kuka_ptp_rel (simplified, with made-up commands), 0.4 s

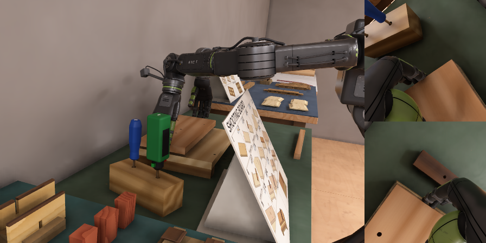R joints 78 8 -80 51 78 -87 131, 602 -23 111, -1 64 -77, 1 -77 -64, 87, tips 15 -12 123, 21 91 128, 4 90 127, -13 106 122, -29 104 102. L joints 81 31 -90 62 69 -92 123, 595 278 94, 1 -30 -95, 3 -95 30, 91, tips 15 12 123, 21 -94 127, 4 -94 127, -12 -103 122, -28 -104 102. Torso joints 445. Base. Camera 203 1171 408, 34 -90 -26, -93 -36 7

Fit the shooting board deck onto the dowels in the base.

R: PTP_REL {A1 1.91, A2 1.30, A3 1.15, A4 2.31, A5 0.39, A6 -2.52, A7 1.12}
R: GRIP(85.3)
R: SET_index({index_x -0.2, index_y 14.4, index_z -1.7})
R: SET_middle({middle_x -0.3, middle_y 15.1, middle_z 1.6})
L: PTP_REL {A1 2.12, A2 0.98, A3 1.03, A4 1.00, A5 0.55, A6 -2.62, A7 -0.94}
L: GRIP(92.1)
L: SET_index({index_x 0.3, index_y -10.2, index_z -2.6})
L: SET_middle({middle_x 0.2, middle_y -9.4, middle_z 0.9})
L: SET_ring({ring_x 0.0, ring_y -1.6, ring_z -0.7})
